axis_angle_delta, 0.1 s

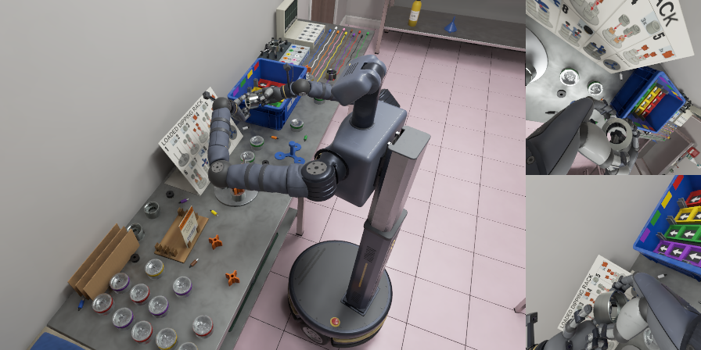R 600 -107 283, 37 92 -11, 83 -39 -41, 56, tips 15 10 125, 23 80 125, 6 81 126, -10 43 56, -22 41 51. L 608 -81 284, 2 -100 -7, -17 -7 98, 72, tips 15 -5 125, 23 -91 126, 6 -91 126, -10 -40 66, -21 -39 59. Base. Camera -296 944 1305, 43 -52 -74, -80 -60 -4

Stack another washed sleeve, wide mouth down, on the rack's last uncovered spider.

right position: 0.0 0.0 0.1; gripper: 4.1; thumb: 0.4 3.4 -0.7; index: -0.1 -1.7 -0.2; middle: 0.0 -1.7 -0.4; ring: 0.0 0.0 0.0; little: 0.1 0.0 0.0
left position: -0.7 -1.2 -0.1; gripper: 5.5; thumb: 0.0 -1.4 0.0; index: 0.0 0.7 0.0; middle: 0.0 0.7 -0.1; ring: 0.0 0.0 -0.3; little: 0.0 -0.1 -0.2
base: 0.0 0.0 0.0
